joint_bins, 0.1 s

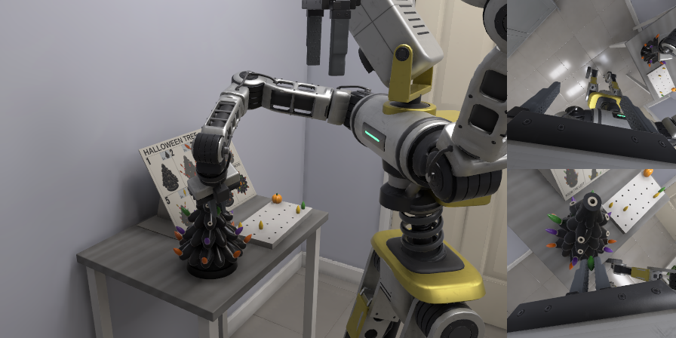R joints 101 22 -109 95 -85 101 -43, 424 -157 202, -10 -45 -89, -91 -32 26, 12. L joints -8 146 55 89 -28 113 -133, 280 195 591, 0 0 -100, 0 -100 0, 110. Torso joints 464. Base. Camera 480 864 669, -13 -93 -34, -99 14 0

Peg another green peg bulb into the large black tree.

126 126 127 121 127 128 124 1 128 128 128 128 128 128 128 255 128 128 128 128
